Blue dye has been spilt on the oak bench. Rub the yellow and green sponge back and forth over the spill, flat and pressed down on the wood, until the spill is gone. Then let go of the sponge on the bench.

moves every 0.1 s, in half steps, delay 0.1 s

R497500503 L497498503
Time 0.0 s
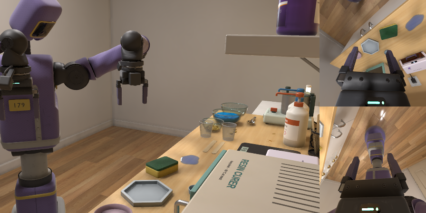C514 R410552434500600500406500466068e355513440 L478550478500600500594500534068e475511534

L504502502500508500500
L515508503503518500500
R496498501 L524516503504526502500
L528526502506532500500
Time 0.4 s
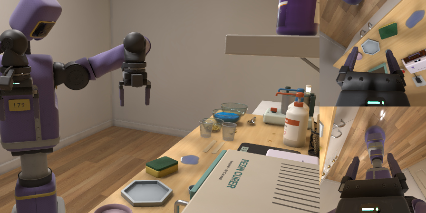C514 R410552434500600500406500466068e355513440 L480552478500600501597500525068e476511533

L525534502504534499500
L523538502504534499500
L521540503504534499500
L521540503504534499500
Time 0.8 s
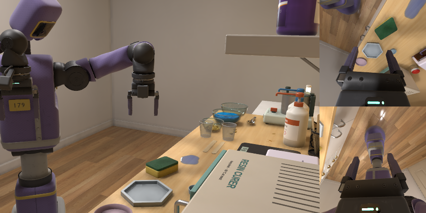C514 R410552434500600500406500466068e355513440 L487560478500600506600500498068e477514531

L520540502506534498500
L518540503506534498500
L518540503503534497500
L517540504503534497500
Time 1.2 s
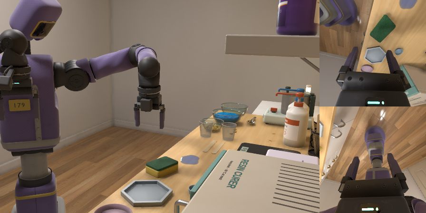C514 R410552434500600500406500466068e355513440 L492570477502600510596500472068e478516528

L517540504506534498500
L517540504505534496500
L515540503503534497500
L517540504503534497500
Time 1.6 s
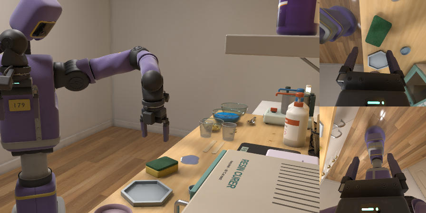C514 R410552434500600500406500466068e355513440 L497580478507599512585500448068e479518526

L514534504502532496500
L510526505502528496500
L504516505502520496500
hold
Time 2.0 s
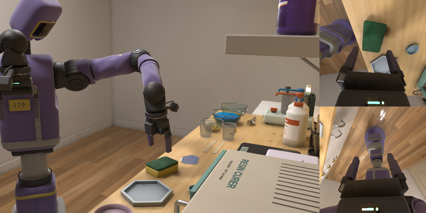C514 R410552434500600500406500466068e355513440 L500587478512599512571500429068e480521524

L497498503
hold
hold
hold
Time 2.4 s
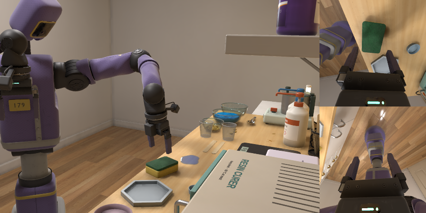C514 R410552434500600500406500466068e355513440 L500588478513598512569500428068e480521523

hold
L495494507
hold
hold
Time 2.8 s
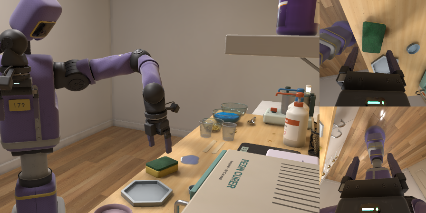C514 R410552434500600500406500466068e355513440 L500587478513598512570500428068e480521524

L495498504
hold
L495500504
L498520504
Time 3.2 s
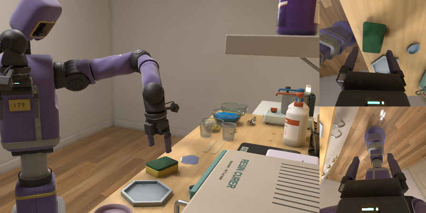C514 R410552434500600500406500466068e355513440 L500587478513598512570500428068e480521524

L500544506
L501546507
L504538507
L501532507
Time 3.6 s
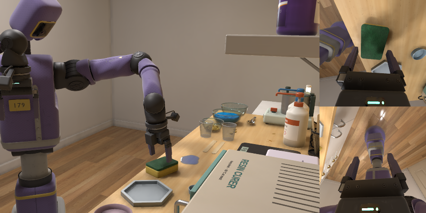C514 R410552434500600500406500466068e355513440 L501596479512598512570500428068e480523522

L500528506
L500522506
L500516506
hold
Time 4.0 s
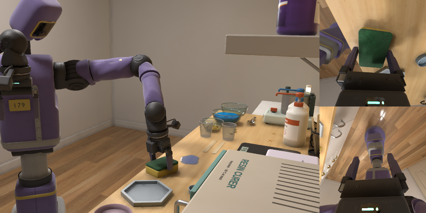C514 R410552434500600500406500466068e355513440 L502603480512598512570500428068e480525519

hold
hold
L495498504
L497498503500500500497
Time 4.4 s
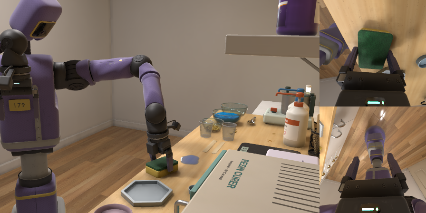C514 R410552434500600500406500466068e355513440 L502603480513598512570500428068e481525519

L497498503
L497500503
L497498503500500500497
hold
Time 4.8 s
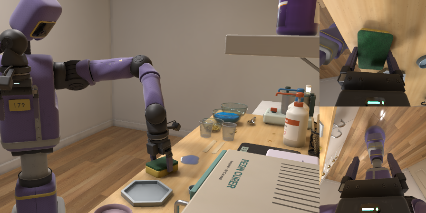C514 R410552434500600500406500466068e355513440 L502604480512599512570500428063e481525519

L495492504500500500497
L495488504
L509478513500506500497
L523468527500516500500
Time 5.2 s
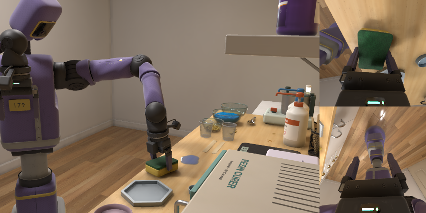C514 R410552434500600500406500466068e355513440 L502602480512599512569500428058e480525520

L536470543500524500497
L546478553502528499500
L551490556500530497497
L552498558500532497500
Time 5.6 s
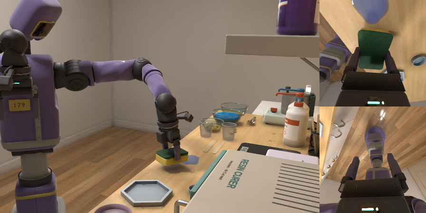C514 R410551434500600500406500466068e355513440 L512597489514599509554500416055e480529531

L552502558502534499497
L549504561502534499500
L541504554502528499497
L529502543502522499500
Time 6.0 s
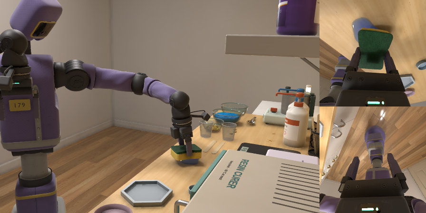C514 R410552434500600500406500466068e355513440 L524598501515599505532500405052e478544539

L516498525500512497497
L503498513500504497500
L497496505502502499497
L493496504502500499500
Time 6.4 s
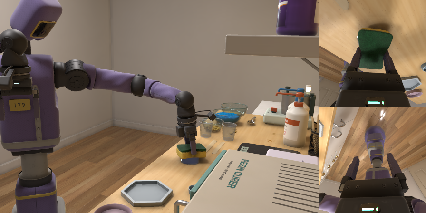C514 R410552434500600500406500466068e355513439 L528599505516599504524500403049e477545540

L493496504502500499497
L494496505500500500500
L494496505499500498497
hold
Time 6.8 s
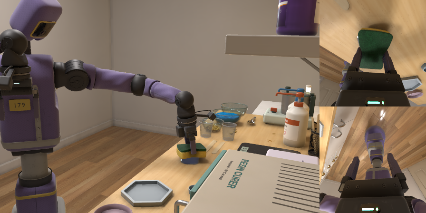C514 R410552434500600500406500466068e355513440 L528598505517598504524500403047e478545540

L493498504500500500497
L494496502
L495496504500500500497
hold
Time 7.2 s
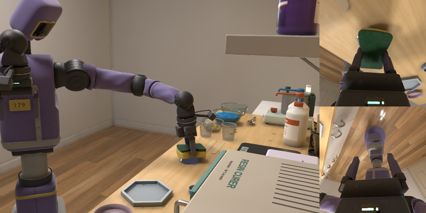C514 R410552434500600500406500466068e355513440 L528599505517598504524500403045e477545540

L493498504500500500497
L493516504
L493540504500500500497e505490488
L492534518e502492499
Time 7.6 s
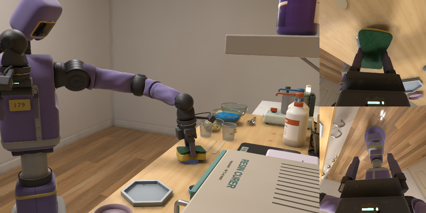C514 R410552434500600500406500466068e355513440 L528602504517599504524500403043e478545540

L489510536500500500497e491512521
L486504549
L486504554500500500497
L488504547
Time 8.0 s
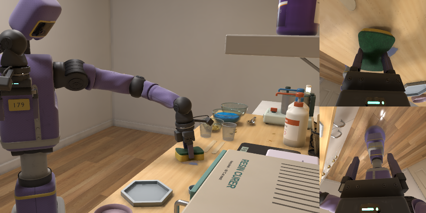C514 R410552434500600500406500466068e355513440 L527605511517599503524499403042e476548544

L493504519503500500497
L498504489
L503502476503500500497
L505502469500500500500
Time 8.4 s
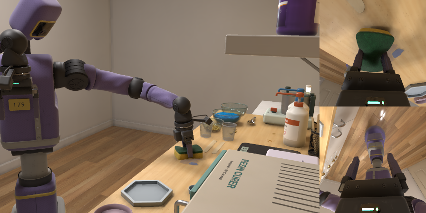C514 R410551434500600500406500466068e355513440 L526605512517598505524500403041e474549546

L507500468
R498500501 L508498472497498500500e512484471
R498500501 L508500469e507514468
L509500461
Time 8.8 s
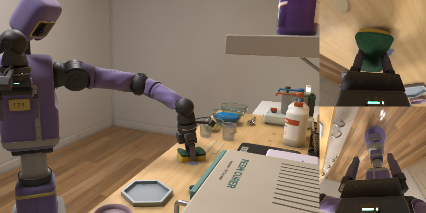C514 R410552434500600500406500466068e355513440 L529605506516599505525501403041e478544539

R497498503 L508500451499502498500
L508502445499502498497
L506502455e495536439
L495502497
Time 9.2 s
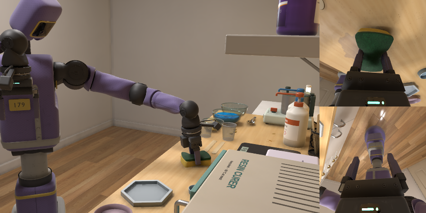C514 R410552434500600500406500466068e355513440 L532605496517599505525500403041e478552528

L484502543
L479502565500500500497e496480566
L476502568e491486560
L474502565e482506552
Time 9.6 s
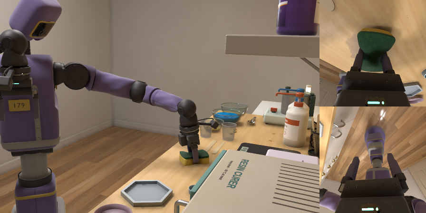C514 R410552434500600500406500466068e355513440 L530605503517598504524499403040e478551535

L474502565501500502500e475524548
L481502545
L493502495
L502504451
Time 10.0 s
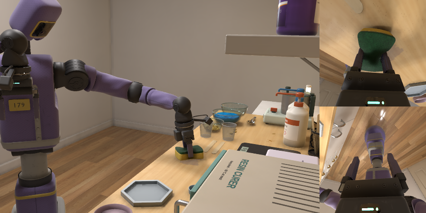C514 R410551434500600500406500466068e355513440 L527605512517598503524499403040e473554545

L508502435
L511500436
L511500433
L504500449e497534442
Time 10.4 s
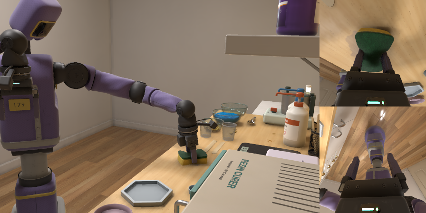C514 R410552434500600500406500466068e355513440 L529605499516599505524501403040e478551534

L490502501e496514501
L478504551e491496557
L472502574e483498575
L469502587e471524570
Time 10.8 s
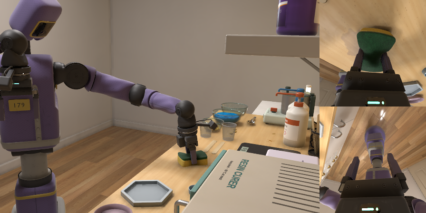C514 R410552434500600500406500466068e355513440 L528605500517598504524500403040e477554534

L471502589
L487502527
R497500500 L507504449
L518502419501500502497
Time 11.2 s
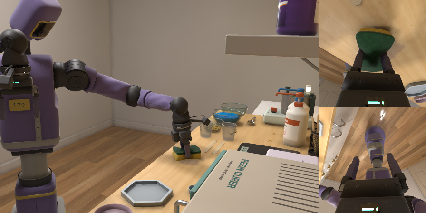C514 R410551435500600500406500466068e355513440 L524606510517599504524500403040e472557545

L521500424500498500500
L517500443
L500502500
L486502554e492494555
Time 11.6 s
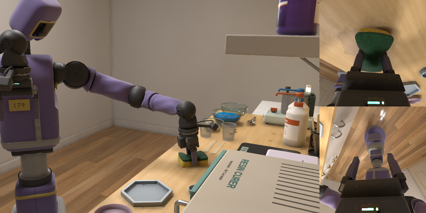C514 R410552433500600500406500466068e355513440 L529605496516599505525501403040e477555530

L478502582499502498500e479508571
L477502599e465530570
L484502580
L501504502
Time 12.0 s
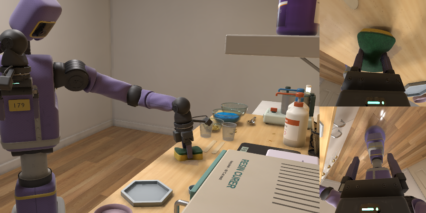C514 R410552434500600500406500466068e355513440 L526605513517598503524499403040e473557544

L518504438
L523502422
L523502425
L514500449
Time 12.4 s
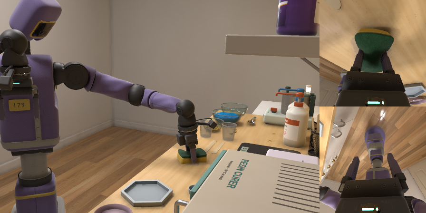C514 R410552434500600500406500466068e355513440 L530606502517598505524501403040e476555535

R497498503 L495500507497500500500
L481502558e488500560
L474504586e476516573
L468502598e465530572
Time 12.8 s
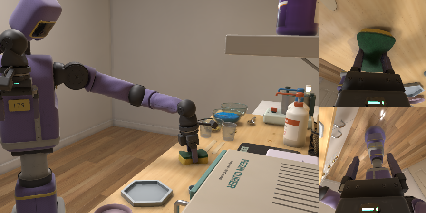C514 R410552434500600500406500467068e355513440 L529605504517599504524500403040e477555535

R495498504 L480502551e482516531
L500504469e515492466
L512504419e528486426
L515502410
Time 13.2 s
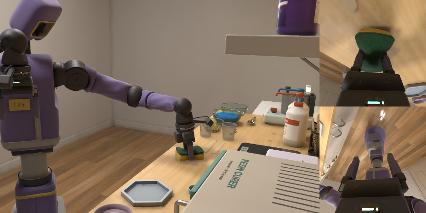C514 R410551435500600500406500466068e355513440 L527606508516599504524500403040e474557541

L515500413
R498500501 L513498426
R498498504 L510496441
L507496452
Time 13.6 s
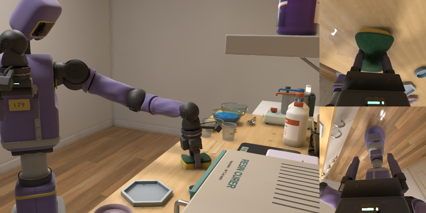C514 R411552434500600500406500466068e355513440 L531605491516599505525501403040e477557522

R495498504 L503496463
L499498480
hold
L494498500
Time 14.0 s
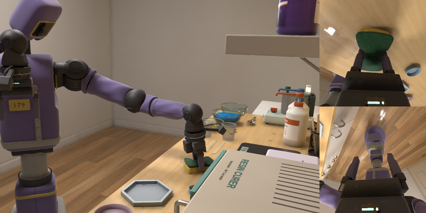C514 R410552434500600500406500466068e355513440 L533605484516599505525501403040e477555512

hold
hold
L493498504499500498528
L492496507
